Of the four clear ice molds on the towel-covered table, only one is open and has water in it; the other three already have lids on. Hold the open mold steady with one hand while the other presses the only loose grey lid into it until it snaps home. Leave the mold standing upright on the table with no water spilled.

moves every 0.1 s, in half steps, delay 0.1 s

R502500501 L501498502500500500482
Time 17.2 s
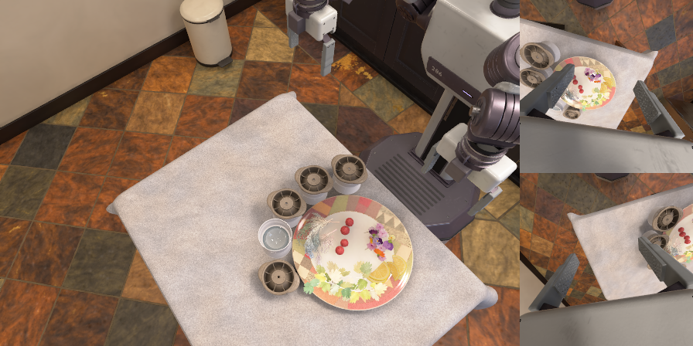C561 R512661413500600500557500418104e554600459 L574674332500600500557500418104e636603345

L493502498499502502500
L481508493500506506500
L458518485498514513500
L434528475497522520500
R501500502 L409538466496528528500
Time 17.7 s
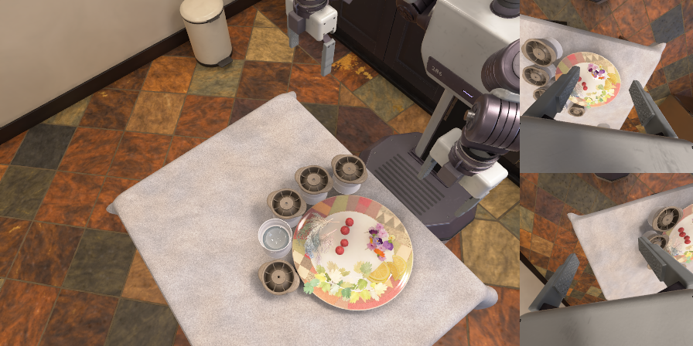C561 R512661413500600500557500418104e554600459 L569677330494600499551502414086e635605343

L392544457497534534500e469564430
L380548454497538538500e466576427
L378548452495538539500
R503498503 L378548454495538539500
L379544456495538539500
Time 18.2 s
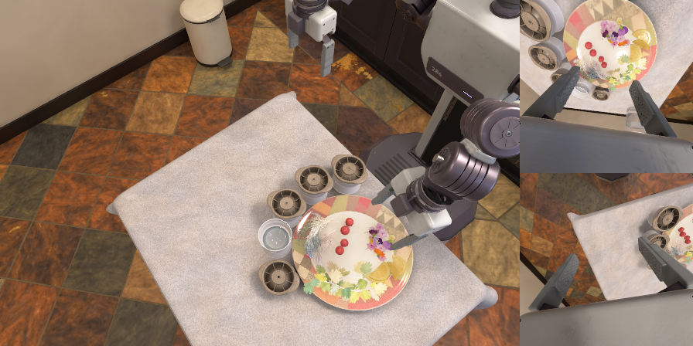C561 R512661412500600500557500418104e554600459 L541688319467594503522510403086e628619329

L379544458495538539500
L379544458495538541500
L379546456495538541500
L379544458495538541500
L389540462494536537500
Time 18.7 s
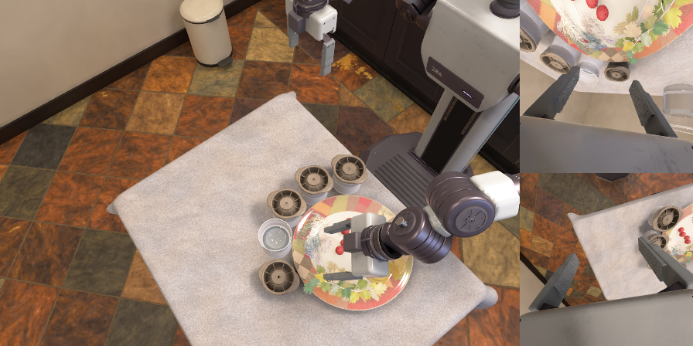C561 R512661413500600500557500418104e554600459 L512699308442580515487509401086e617637321

L401534466495532533500
L424526476495526526500
L448518486495518520500
L473508493498510513500
L489500499
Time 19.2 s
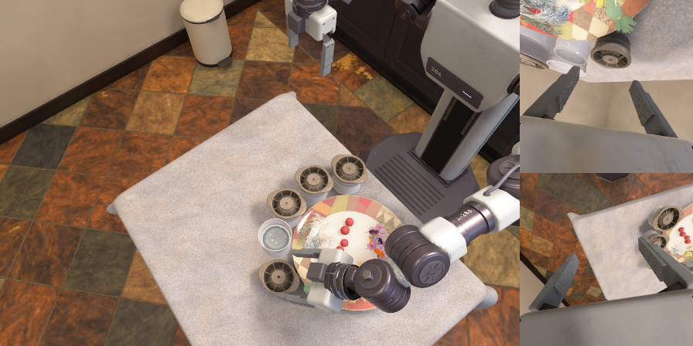C561 R512661413500600500557500418104e554600459 L492707301431566528463501407086e597659324

hold
L503498503
hold
L503502503
L499510504
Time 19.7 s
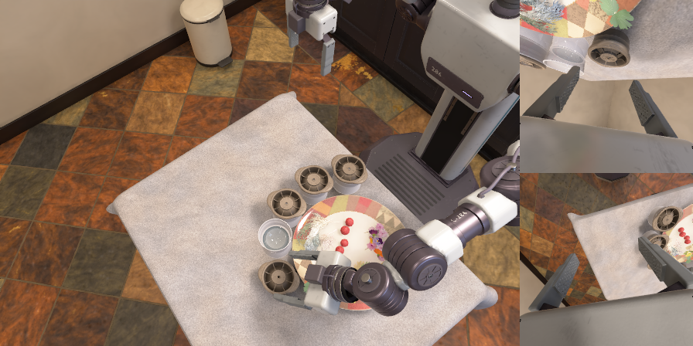C561 R512661413500600500557500418104e554600459 L491707301430566528463500407086e596660324

L493520506
L488532510
L484540511
L485540513
L486532510e482532511
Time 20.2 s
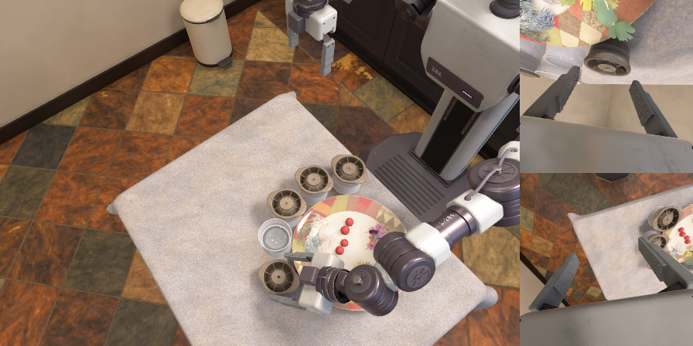C561 R512661413500600500557500418104e554600459 L488715302430566528463500407086e592666327

L490522509e482528511
L494514508e485524513
L498506507e485520513
Le490514509
hold
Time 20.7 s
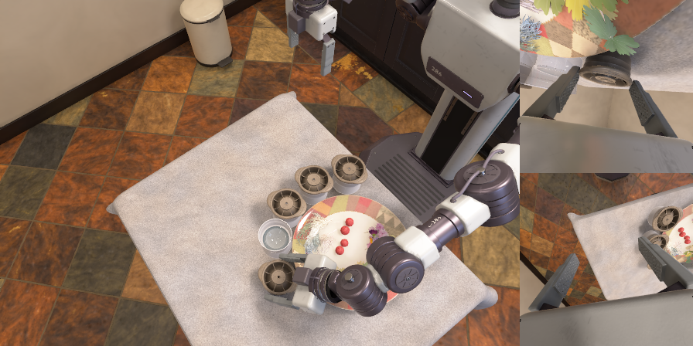C561 R512661413500600500557500418104e554600459 L485719303430566528463500407086e590669328

L505498503498500501485
hold
hold
hold
L504498505
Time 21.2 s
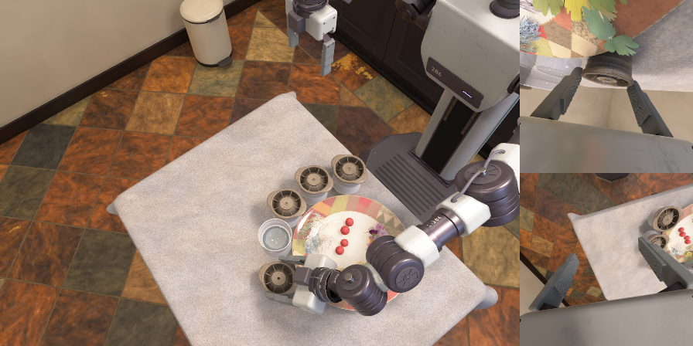C561 R512661413500600500557500418104e554600459 L485719303430566527463500407076e590669328

hold
hold
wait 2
L506494505
L506484505
L505468503
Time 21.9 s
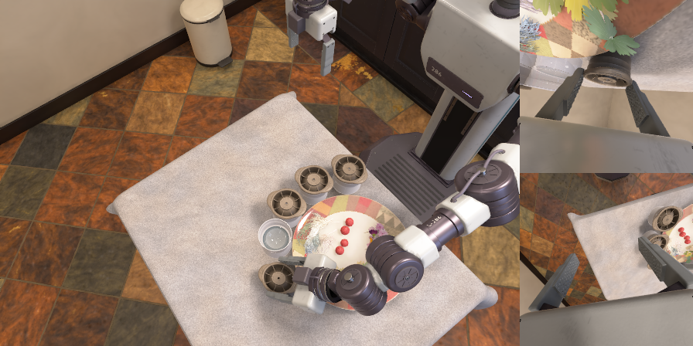C561 R512661413500600500557500418104e554600459 L485719303430566527463500407072e590669328

L504442505
L504422507
L504420522501506502500
L505436540500514500500
L502460564500526500500
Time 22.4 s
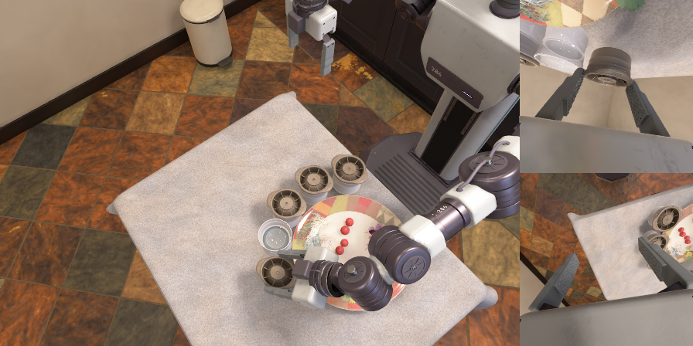C561 R512661413500600500557500418104e554600459 L485706304430566528462500407072e590662330

L501478581500534500500
L501496589500536500500
L503500582500532500500
L506502565501526502500
L507500544501516502500
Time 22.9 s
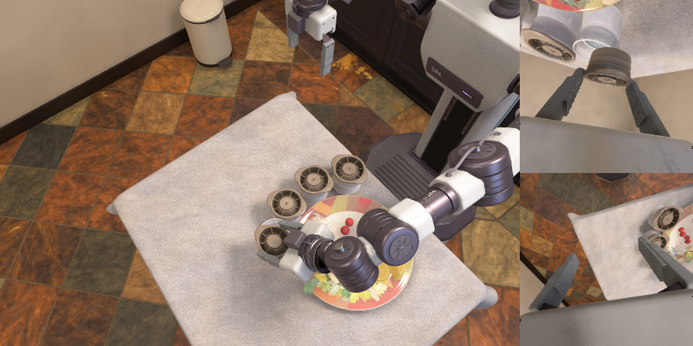C561 R512661413500600500557500418104e554600459 L485701323441566546438500421072e585661335

L507500525502508499500
hold
hold
hold
hold
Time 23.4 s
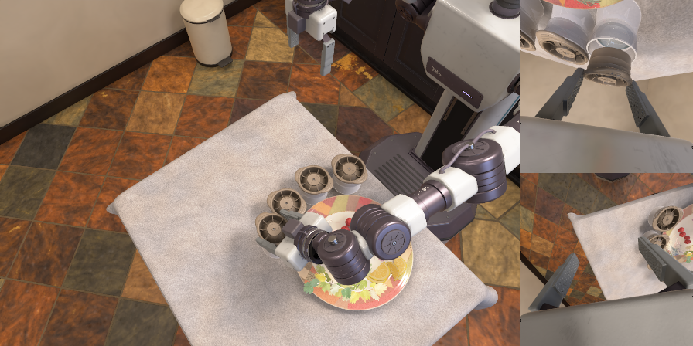C561 R512661413500600500557500418104e554600459 L485701327443565550434500425072e584662336

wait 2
L506502505
L507506504
L507510504
L507508502
L506508505
L506510505
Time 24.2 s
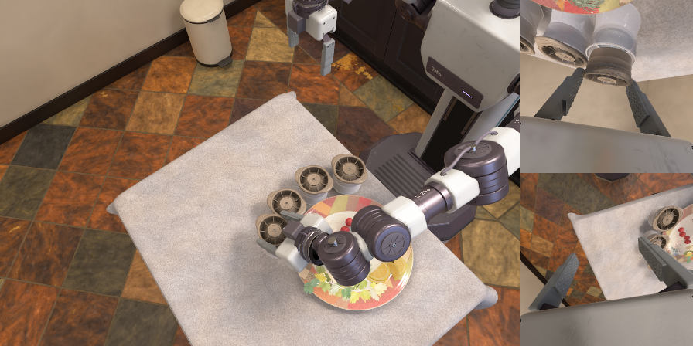C561 R512661413500600500557500418104e554600459 L485703327443565550434500425074e585662335

L506510505
L505510503
L506510505
L506510505500500500494
L506508505
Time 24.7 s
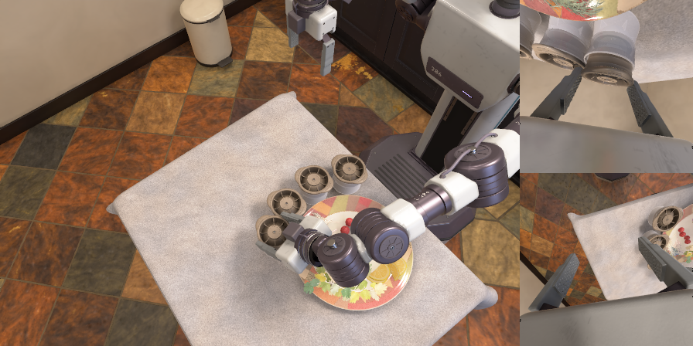C561 R512661413500600500557500418104e554600459 L485706327443565550434500425078e585663335

L506508505
hold
hold
L505498503
hold
hold
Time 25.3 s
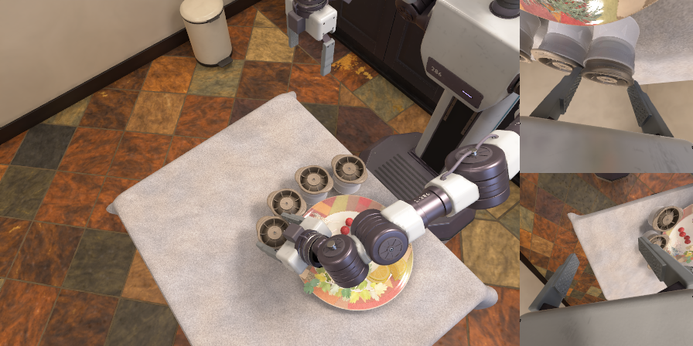C561 R512661413500600500557500418104e554600459 L485707327443565550434500425078e585664334

hold
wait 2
L506498505498500501510
L506498505498500501503
R502502499500500500460
R498508486496500501460 L510502499
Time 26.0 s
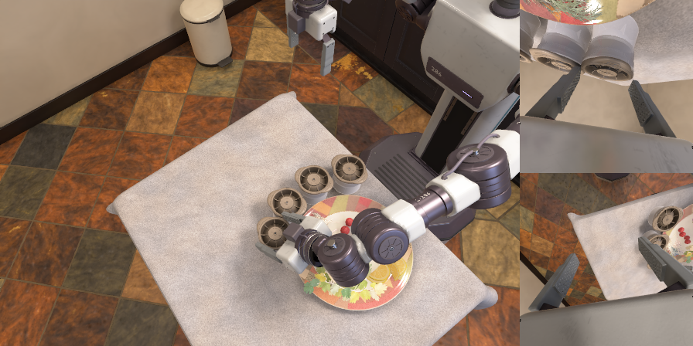C561 R512661413500600500557500418104e554600459 L485707327443566549434500425081e586663334

R493516469492498502460e483508499 L516500491
R485528442488496503460e470516496 L525504484501500502500
R478540419485492504460e454528486 L528508481
R472550396479492508460e439542476 L523522485
R468556384476490509460e439552468 L511536495501500502500
